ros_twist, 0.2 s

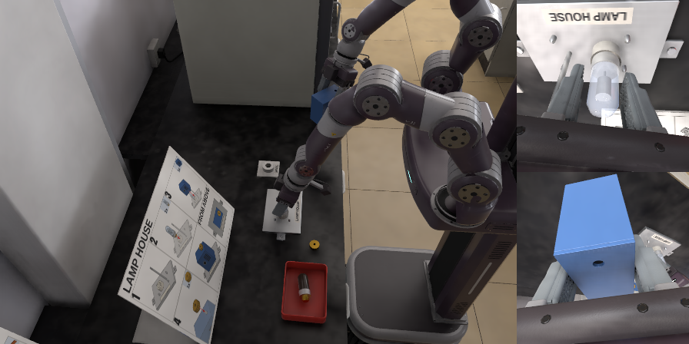R 369 -193 210, 28 24 -93, -64 77 0, 58. L 494 95 53, 32 -7 -94, 22 98 0, 42. Base. Camera 438 856 1047, 10 -66 -74, -99 -10 -4

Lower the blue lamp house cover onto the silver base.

right_twist: {linear: {x: 0.000, y: 0.000, z: 0.000}, angular: {x: 0.00, y: 0.00, z: 0.00}}
right_gripper: {position: 0.048}
left_twist: {linear: {x: 0.001, y: 0.003, z: -0.001}, angular: {x: 0.00, y: 0.00, z: 0.00}}
left_gripper: {position: 0.042}
cmd_vel: {linear: {x: 0.000, y: 0.000}, angular: {z: 0.00}}
